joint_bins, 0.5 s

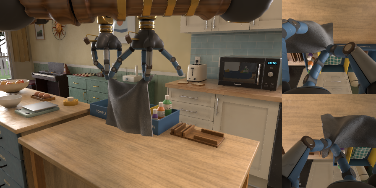R joints 52 90 -80 121 95 -98 23, 575 -203 320, 0 0 -100, 69 72 0, 2, tips 0 -5 175, 138 0 162, 1 16 178, -139 0 161. L joints 30 99 -87 114 100 -89 39, 575 19 318, 0 0 -100, -72 70 0, 1, tips 0 5 176, 75 0 179, -2 -15 178, -139 0 161. Torso joints 413. Base. Camera -70 -678 437, 77 60 -23, 61 -79 0

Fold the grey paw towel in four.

128 128 128 128 128 128 128 1 128 128 128 128 128 128 128 128 128 128 128 128 128 128 128 128 128 128 128 0 128 128 128 128 128 128 128 128 128 128 128 128 128 128 128 128
